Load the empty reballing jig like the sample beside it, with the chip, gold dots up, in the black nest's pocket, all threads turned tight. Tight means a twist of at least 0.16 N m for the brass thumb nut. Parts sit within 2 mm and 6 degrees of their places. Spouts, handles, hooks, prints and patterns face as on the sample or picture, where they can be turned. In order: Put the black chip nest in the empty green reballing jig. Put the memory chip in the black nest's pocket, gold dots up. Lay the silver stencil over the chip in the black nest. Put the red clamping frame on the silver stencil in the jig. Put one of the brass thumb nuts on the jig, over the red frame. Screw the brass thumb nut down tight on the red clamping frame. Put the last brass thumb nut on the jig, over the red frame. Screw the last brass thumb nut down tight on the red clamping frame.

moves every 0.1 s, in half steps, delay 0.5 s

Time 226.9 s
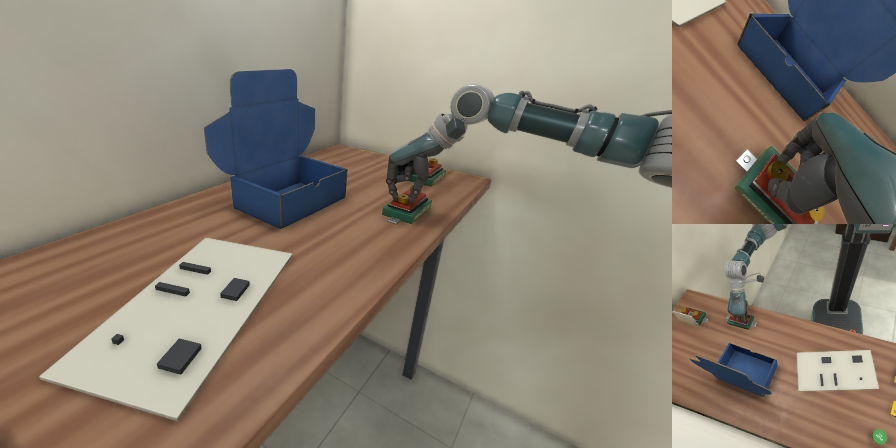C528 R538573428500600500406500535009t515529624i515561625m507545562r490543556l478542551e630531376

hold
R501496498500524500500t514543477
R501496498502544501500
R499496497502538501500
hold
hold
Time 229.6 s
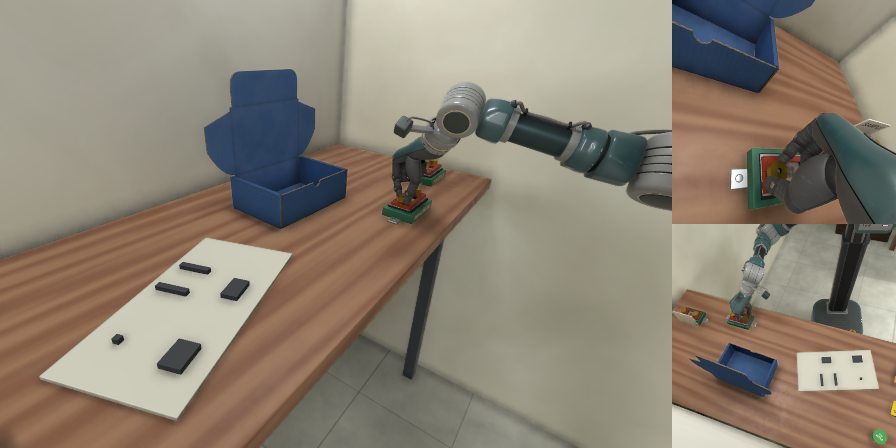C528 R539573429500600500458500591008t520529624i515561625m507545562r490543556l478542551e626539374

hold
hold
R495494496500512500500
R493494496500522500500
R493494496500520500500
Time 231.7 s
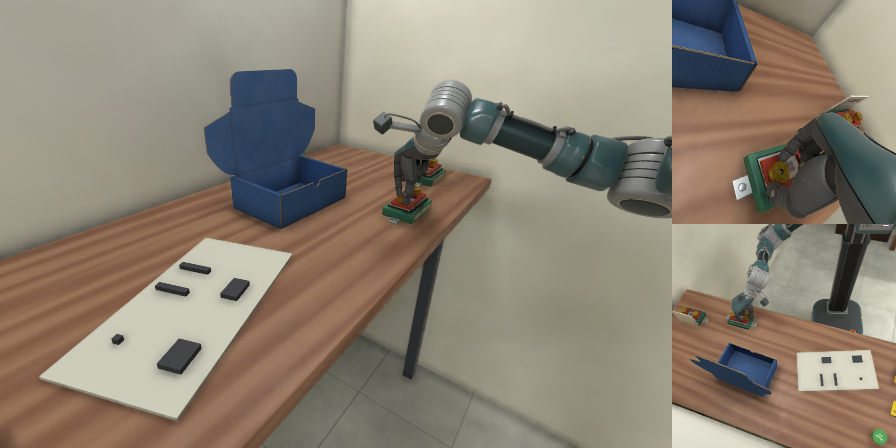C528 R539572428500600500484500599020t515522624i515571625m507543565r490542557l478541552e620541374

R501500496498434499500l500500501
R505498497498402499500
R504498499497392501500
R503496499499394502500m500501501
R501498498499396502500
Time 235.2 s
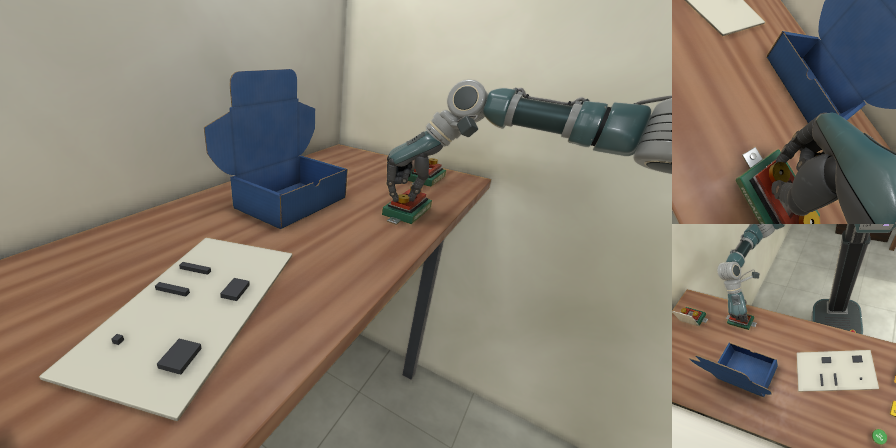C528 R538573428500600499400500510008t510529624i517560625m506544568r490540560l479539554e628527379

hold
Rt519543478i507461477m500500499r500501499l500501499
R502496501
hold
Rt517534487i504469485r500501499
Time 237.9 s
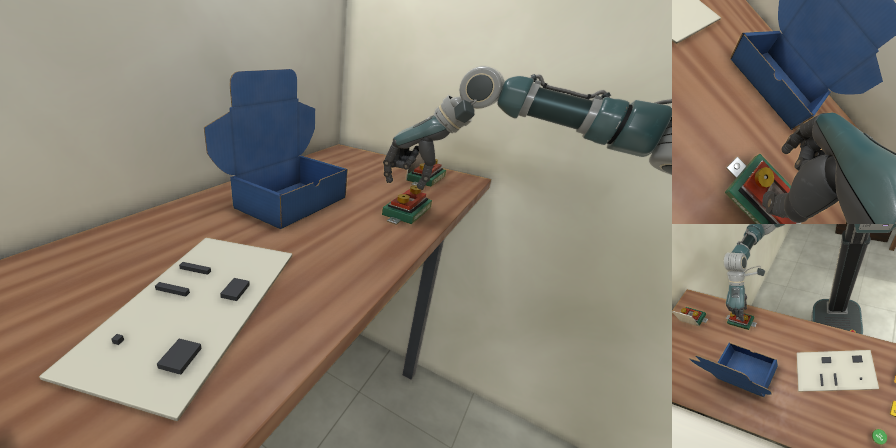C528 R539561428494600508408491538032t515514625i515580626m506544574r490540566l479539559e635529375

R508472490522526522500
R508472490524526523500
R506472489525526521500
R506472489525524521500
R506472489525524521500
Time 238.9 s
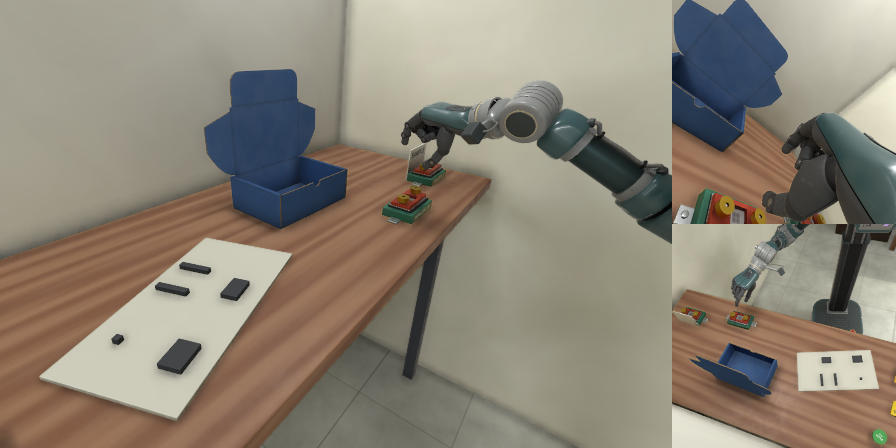C528 R543547426473581552441443558032t515514625i515580626m506544574r490540566l478539560e636556350

hold
hold
hold
R498500499
hold
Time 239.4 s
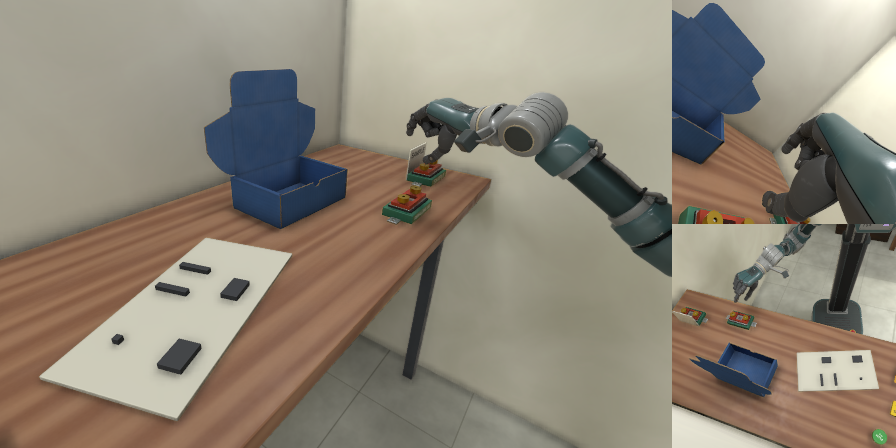C528 R543544425472574561451434558032t515514625i515580626m506544574r490540566l478539560e630564341

hold
hold
hold
hold
hold
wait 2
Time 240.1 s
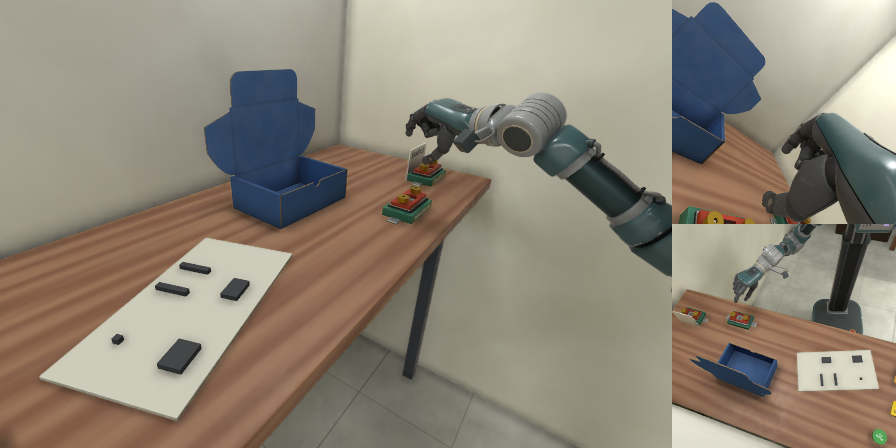C528 R543545425472574561451435558032t515514625i515580626m506544574r490540566l478539560e630564341

hold
hold
hold
hold
hold
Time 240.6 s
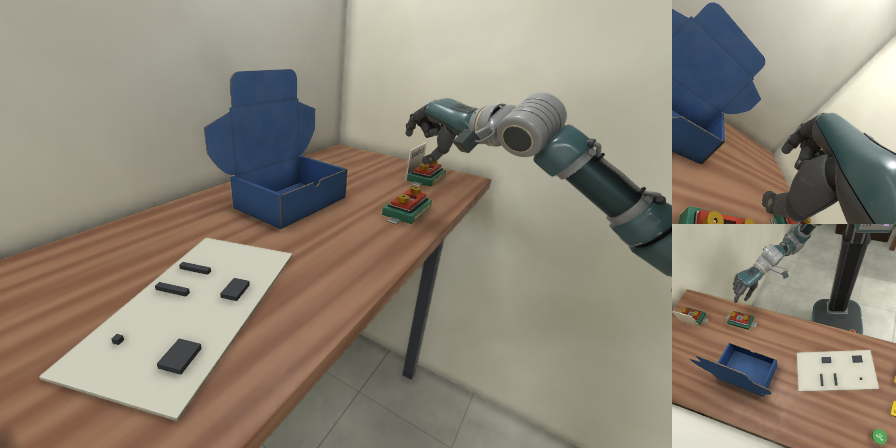C528 R543545425472574561451435558032t515514625i515580626m506544574r490540566l478539560e630564341

done
